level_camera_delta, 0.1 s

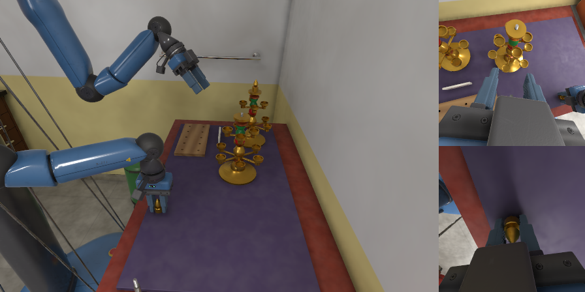R -178 567 532, -1 100 0, 100 1 -4, 26. L -56 266 792, 60 75 -28, -43 0 -91, 44. Base. Camera 596, 1 54 84, 100 -2 0

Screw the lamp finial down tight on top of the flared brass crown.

R507473503500499500474 L500500500 B500500500
